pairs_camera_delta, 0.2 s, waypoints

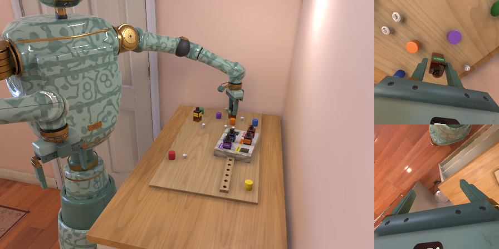R -348 140 821, 0 89 45, 66 -34 67, 110. L 235 -72 1488, -1 89 46, -26 -45 86, 45. Base. Camera 1526, 0 -89 -45

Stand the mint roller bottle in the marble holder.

R: position x=+0 y=+0 z=+0 | L: position x=+0 y=+0 z=+0 rotation rx=+0.0 ry=-0.5 rz=-0.2 grip=-18 | base forward=+0 left=-1 turn_left=+0.0
